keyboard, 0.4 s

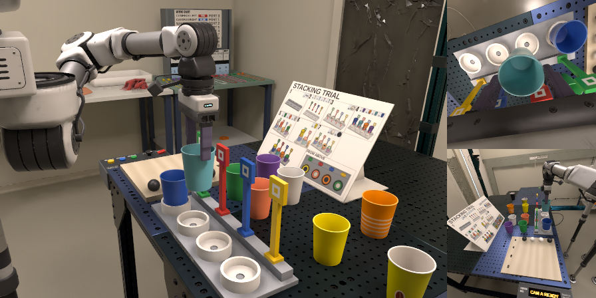R -53 271 739, 0 100 0, -43 0 90, 71. Base. Camera 492, 0 35 94, 100 -1 0

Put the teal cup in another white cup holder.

> a14 f67 w13 x3
